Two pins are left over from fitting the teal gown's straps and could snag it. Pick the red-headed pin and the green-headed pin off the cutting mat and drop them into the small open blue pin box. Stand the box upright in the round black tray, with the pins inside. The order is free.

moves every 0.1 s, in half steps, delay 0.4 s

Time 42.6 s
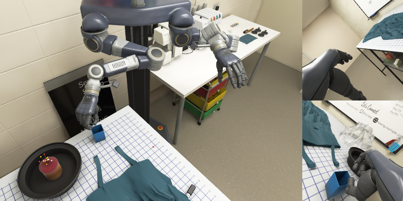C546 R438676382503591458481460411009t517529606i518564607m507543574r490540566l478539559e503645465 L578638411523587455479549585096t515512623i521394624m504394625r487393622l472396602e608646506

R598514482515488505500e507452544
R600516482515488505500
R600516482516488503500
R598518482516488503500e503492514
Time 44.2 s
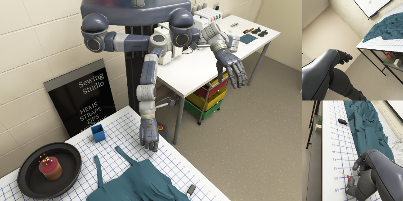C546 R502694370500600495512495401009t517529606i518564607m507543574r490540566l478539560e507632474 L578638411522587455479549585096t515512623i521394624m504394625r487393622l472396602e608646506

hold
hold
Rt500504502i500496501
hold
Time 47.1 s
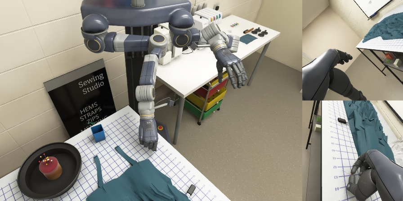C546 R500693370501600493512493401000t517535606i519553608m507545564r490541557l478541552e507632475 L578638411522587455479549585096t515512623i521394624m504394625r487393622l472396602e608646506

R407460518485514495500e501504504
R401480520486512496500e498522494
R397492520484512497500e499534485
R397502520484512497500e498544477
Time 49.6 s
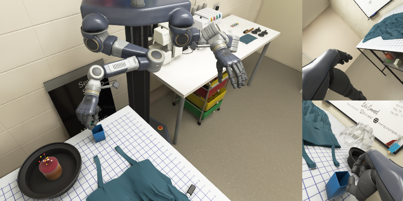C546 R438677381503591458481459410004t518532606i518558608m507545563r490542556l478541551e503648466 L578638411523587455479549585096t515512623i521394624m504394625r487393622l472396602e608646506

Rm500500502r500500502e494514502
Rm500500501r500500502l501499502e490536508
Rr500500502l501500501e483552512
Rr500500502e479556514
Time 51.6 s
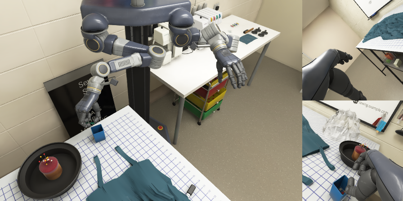C546 R438671381512590458442473423010t518529606i518565607m506543574r490540566l479539560e505644471 L578638411523587455479549585096t515512623i521394624m504394625r487393622l472396602e608646506

R501492508502526482500e501470510 Le499500498
R501492508502524482500e501492508
R503492508503520484500e499498504
R502494506502516489500e502508506
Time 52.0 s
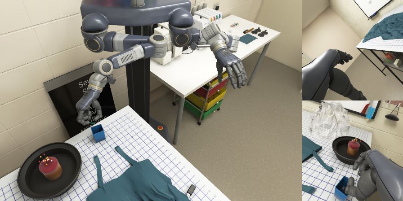C546 R438669382517589458423485438010t518529606i518565607m506543574r490540566l479539560e507629472 L578638411523587455479549585096t515512623i521394624m504394625r487393622l472396602e608646506

R499496504502510493500e503522501
R497498503501506496500
R497500503
hold
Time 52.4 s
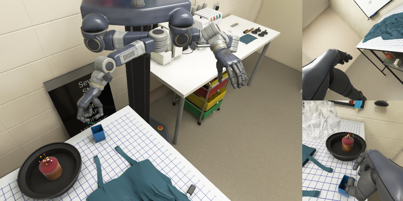C546 R439667384521587456412497452010t518529606i518565607m506543574r490540566l479539560e507625474 L578638411523587455479549585096t515512623i521394624m504394625r487393622l472396602e608646506

hold
hold
Rt500498503i499502505m500500503
Rt501490512i498513514m500500516
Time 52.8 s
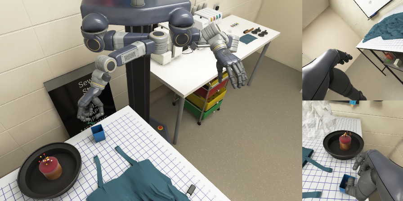C546 R440666384522587455410500457010t518529606i518565607m506543574r490540566l479539560e507627474 L578638411523587455479549585096t515512623i521394624m504394625r487393622l472396602e608646506

Rt500475517i500527517m499517538
Rt499466513i505533510m499548546
Rt498471504m501559531
Rt498484499i506511499m502540512
Rt498493498i503504499m501520500
Ri502502499
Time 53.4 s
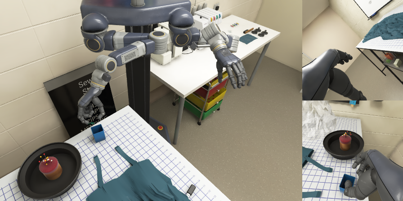C546 R440666384522587455410500457030t518518619i516581623m505545594r490540566l479539560e507627474 L578638411523587455479549585096t515512623i521394624m504394625r487393622l472396602e608646506

Rm500504499
Rt500509502i500494501m500497500
R495496504t500517502i500485501m500488500
R494494508i500485501
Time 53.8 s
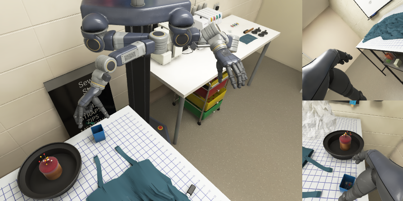C546 R440666384522587455410500457096t516489623i523605625m506602626r490540566l479539560e507627474 L578638411523587455479549585096t515512623i521394624m504394625r487393622l472396602e608646506

R493498511t500510500i500490500m500489500
R494506513t500502499m500495500
R498518505t500502500i500498500m500495500
R501528496t500502500m500499500
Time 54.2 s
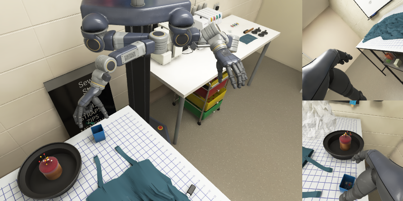C546 R440666384522587455410500457087t515496625i524597625m506600626r490540566l479539560e507627474 L578638411523587455479549585096t515512623i521394624m504394625r487393622l472396602e608646506

R501528491t500507500i500496500m500497500r500501498l500500498
R500522494t500501500i500499500m500499500r500501500l501500500
R499516498t500498500i500501500m500498500r500500501
R500510500l500500501
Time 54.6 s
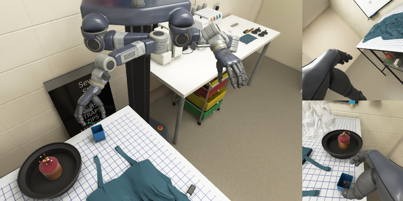C546 R439668386522587455410500457068t515505624i524588625m506590625r490540566l479539560e507628475 L578638411523587455479549585096t515512623i521394624m504394625r487393622l472396602e608646506

hold
R498500501
hold
hold
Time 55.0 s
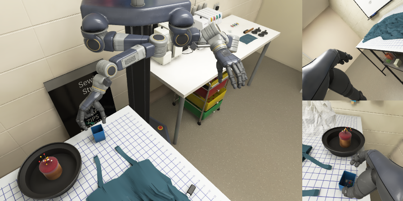C546 R440673384522587455410500457064t515508625i524586625m506588625r490540566l479539559e507632475 L578638411522587455479549585096t515512623i521394624m504394625r487393622l472396602e608646506

R498510501
R497522499500498500500
R499532496
R499534496
R499530498
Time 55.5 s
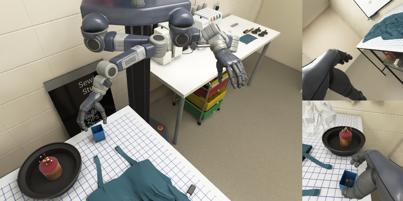C546 R440673384522587455410500457065t515506625i524587625m506587626r490540566l479539560e507632475 L578638411523587455479549585096t515512623i521394624m504394625r487393622l472396602e608646506

R498524501
hold
R497502503
hold
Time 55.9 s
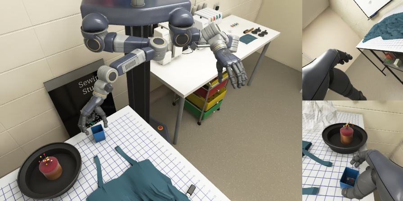C546 R440680383522587455410500456065t515506625i524587625m506587626r490540566l479539560e506636474 L578638411522587455479549585096t515512623i521394624m504394625r487393622l472396602e608646506

hold
Rt500503500i500496500m500496500
R498500501t500504500i500495500m500495500
Rt500504500i500495500m500495500
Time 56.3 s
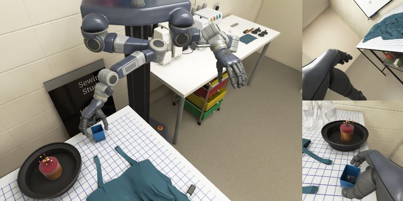C546 R440683383522587455410500456065t515506625i524587625m506587626r490540566l479539560e506639474 L578638411523587455479549585096t515512623i521394624m504394625r487393622l472396602e608646506

Rt500504500i500495500m500495500
Rt500504500i500495500m500495500
Rt500504500i500495500m500495500
Rt500504500i500495500m500495500
Rt500504500i500495500m500495500
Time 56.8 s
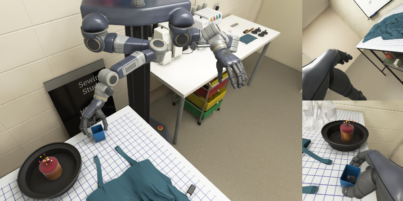C546 R440683383522587455410500456056t515510625i524582625m506582626r490540566l479539560e506639474 L578638411523587455479549585096t515512623i521394624m504394625r487393622l472396602e608646506

Rt500504500i500495500m500494500
Rt500501500i500499500m500499500
Rt500506499i500498499m500498499r500500499l500500499
Rt500512498i500496499m500496498r500500497l501500497
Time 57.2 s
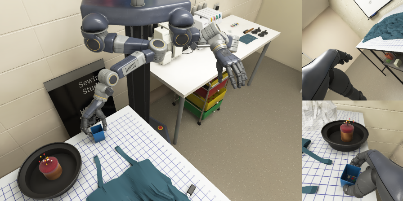C546 R440683383522587455410500456046t515515625i524575625m506575626r490540566l479539560e506639474 L578638411523587455479549585096t515512623i521394624m504394625r487393622l472396602e608646506

Rt500514498i499494499m500494498
Rt501513498r500500497l501501497
Rt501514498i499492499m500492498r500500497l501501497
Rr500500497
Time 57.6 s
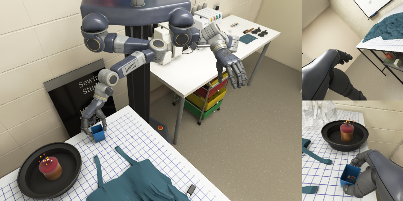C546 R440683383522587455410500456044t515515625i524574625m506574626r490540566l478539559e506639474 L578638411523587455479549585096t515512623i521394624m504394625r487393622l472396602e608646506

Rr500500497l500500498
R496498501
R496490499500502500500r500501497l500500498
R493478498500506500500
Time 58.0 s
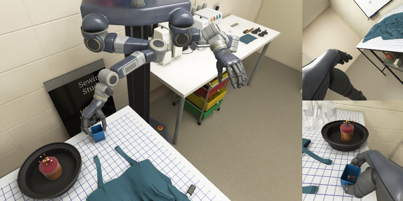C546 R440683383522587455410500456042t515516624i523574625m506574625r490540561l479540555e506639474 L578638411523587455479549585096t515512623i521394624m504394625r487393622l472396602e608646506

R489460493500514500500e502464489
R483444487500520500500r500501498l500501499e502456480
R469434477500528500500e498466465
R455434469500532500500e495478449
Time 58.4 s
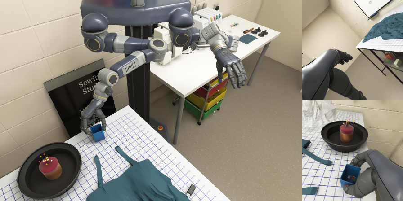C546 R440682382521587455410500457042t515516624i523573625m506574625r490540558l479540553e506638474 L578638411523587455479549585096t515512623i521394624m504394625r487393622l472396602e608646506

R444446461498534501500r499502499l500501499e487492433
R435462453498534501500e477500417
R426478448500534500500e470506409
R423492444500532500500e460512406
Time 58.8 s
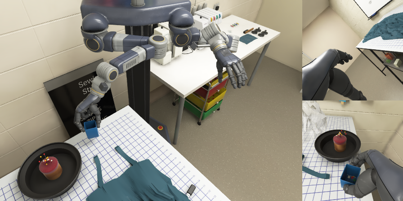C546 R435669378513587452404500474042t515516624i523573625m506574625r490541556l478541552e506630469 L578638411522587455479549585096t515512623i521394624m504394625r487393622l472396602e608646506

R426500446497530499500e454514410
R433508449497528499500e454518425
R450518460500518500500
R469526473500508500500
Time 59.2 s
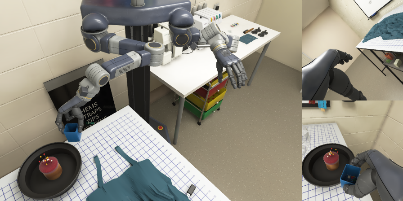C546 R420662367500587450400500499042t515516624i523573625m506574625r490543556l478542551e501629452 L578638411522587455479549585096t515512623i521394624m504394625r487393622l472396602e608646506

R486526484
R495518493
R497510499500500500500
hold
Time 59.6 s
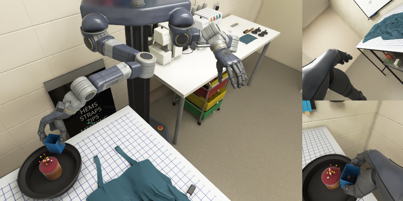C546 R407665356492587451401500516042t515516624i523573625m506574625r490543556l478542551e492633435 L578638411523587455479549585096t515512623i521394624m504394625r487393622l472396602e608646506

hold
hold
R498506501
R498516501
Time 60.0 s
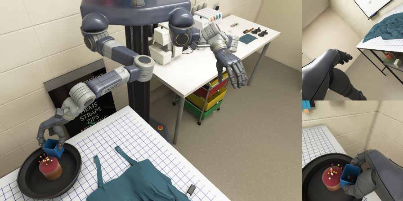C546 R406669355492587451401500517042t515516624i523573625m506574625r490543556l478542551e490636433 L578638411522587455479549585096t515512623i521394624m504394625r487393622l472396602e608646506

R496530501t502514498
R496538501e498516501
R497540503e498514501
R499534503
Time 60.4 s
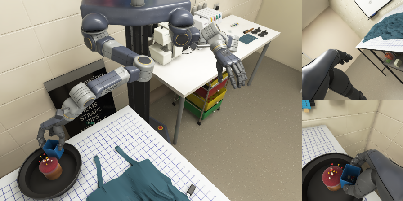C546 R406670354492587451401500517042t515516624i523573625m506574625r490543556l478542551e490636433 L578638411523587455479549585096t515512623i521394624m504394625r487393622l472396602e608646506

R499526503
R499516503
R497510503
R496510501
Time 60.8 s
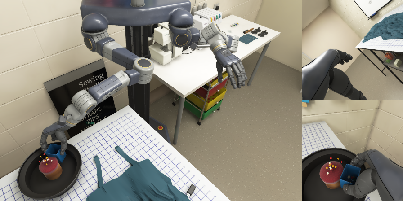C546 R406678354492587451401500517042t516516624i523573625m506573625r490543556l478542551e489639434 L578638411522587455479549585096t515512623i521394624m504394625r487393622l472396602e608646506

hold
hold
hold
Rt500507499i500497499m500497499
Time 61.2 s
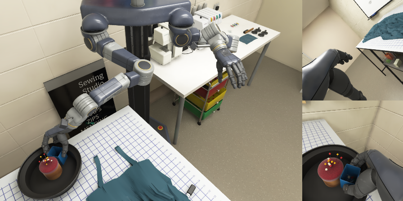C546 R406681354492587451401500517042t516516624i523573625m506573625r490543556l478542551e489642434 L578638411523587455479549585096t515512623i521394624m504394625r487393622l472396602e608646506

Rt499500500i500499500m500499500
Rt500499500i500502500m500502500
Rt500498500i500503500m500503500
Rt500497500i500504500m500504500
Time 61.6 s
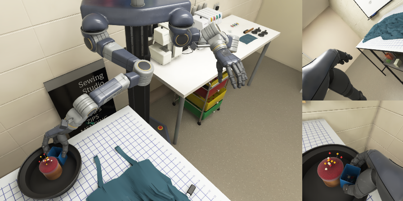C546 R406682354492587451401500517042t516516624i524573625m506573625r490543556l478542551e489643434 L578638411523587455479549585096t515512623i521394624m504394625r487393622l472396602e608646506

Rt500493500i500509500m500509500r500499502l500499501
Rt500496500r501496503l501497503
Rt499498500r500499505l501498505
Rr500499504
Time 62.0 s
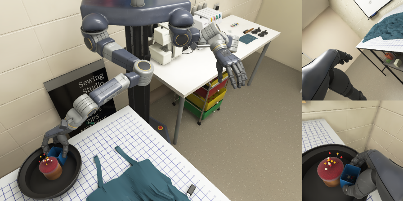C546 R406682354492587451401500517047t516514624i524576625m506576625r490543556l478542551e489643434 L578638411523587455479549585096t515512623i521394624m504394625r487393622l472396602e608646506

Rr500501505l500500502
Rl500500502
Rt500501500r500500503
Rl501500502
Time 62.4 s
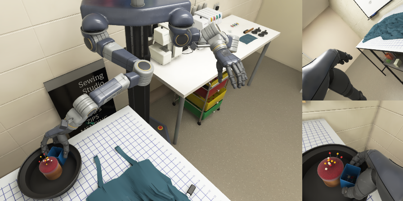C546 R406682354492587451401500517060t515509624i524584625m506584625r490541560l479539555e489643434 L578638411523587455479549585096t515512623i521394624m504394625r487393622l472396602e608646506

Rr500500502
R499494503r500499501l500500502
R499486503
R498472505l500500501
R496454508e503474497
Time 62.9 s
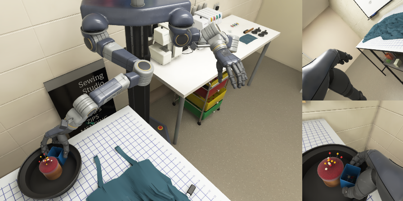C546 R406682354492587451401500517060t515509624i524584625m506584625r490541565l479539558e489643434 L578638411523587455479549585096t515512623i521394624m504394625r487393622l472396602e608646506

R500438519e510462503
R505432538e519464517
R507432557e525468529
R508440565e528470537
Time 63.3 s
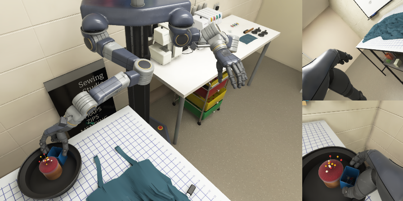C546 R406677355492587451401500517059t515510624i524584625m506584625r490540566l478539559e489641434 L578638411523587455479549585096t515512623i521394624m504394625r487393622l472396602e608646506

R506452559e525472536
R504462547e518478528
R503474533
R502482523
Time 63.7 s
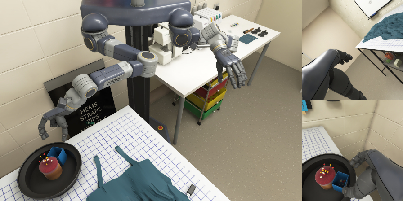C546 R408663364492587451401500517059t515510624i524584625m506584625r490540566l479539559e493633438 L578638411523587455479549585096t515512623i521394624m504394625r487393622l472396602e608646506

R498490513
R498496507
hold
hold
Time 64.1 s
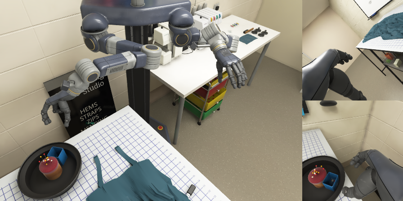C546 R409655373492587451401500517059t515510624i524584625m506584625r490540566l479539559e498628444 L578638411523587455479549585096t515512623i521394624m504394625r487393622l472396602e608646506

hold
hold
hold
hold
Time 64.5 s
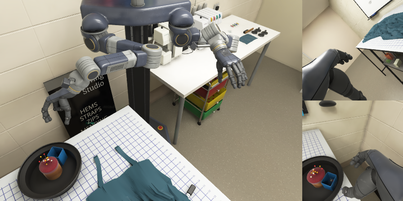C546 R409655374492587451401500517059t515510624i524584625m506584625r490540566l479539559e498628445 L578638411523587455479549585096t515512623i521394624m504394625r487393622l472396602e608646506

hold
hold
hold
hold
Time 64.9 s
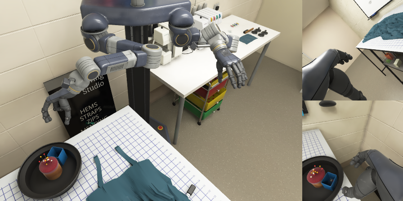C546 R409655374492587451401500517059t515510624i524584625m506584625r490540566l479539559e498628445 L578638411523587455479549585096t515512623i521394624m504394625r487393622l472396602e608646506

hold
hold
hold
hold
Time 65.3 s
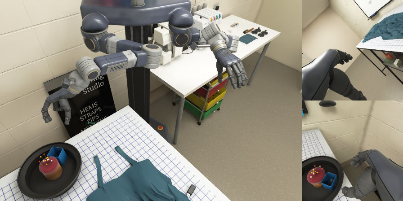C546 R409655374492587451401500517059t515510624i524584625m506584625r490540566l479539559e498628445 L578638411523587455479549585096t515512623i521394624m504394625r487393622l472396602e608646506

done
